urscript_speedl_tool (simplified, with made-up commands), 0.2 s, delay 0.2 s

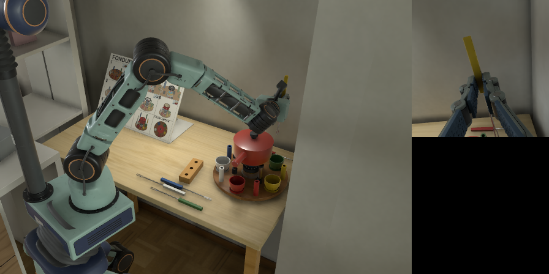R 268 666 1241, 38 24 90, 92 0 -39, 11. Base. Camera 997, 1 56 83, 100 -1 0

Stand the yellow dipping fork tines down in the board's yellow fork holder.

speedl(in_tool([-0.189, 0.066, -0.050, -0.25, 0.30, 0.03]), a=5)
rq_move(255)
set_base([0.000, 0.000, 0.00])
